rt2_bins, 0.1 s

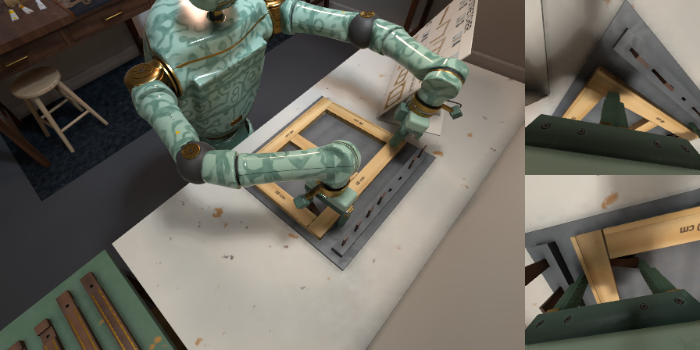R 673 -126 20, -1 1 -100, -100 -1 1, 90. L 687 160 51, -16 -17 -97, 44 -90 9, 0. Base. Camera 835 -448 688, -44 36 -82, 70 71 -7

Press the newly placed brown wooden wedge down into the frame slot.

0 128 124 128 128 128 128 45 128 128 128 128 128 128 254 128 128 128
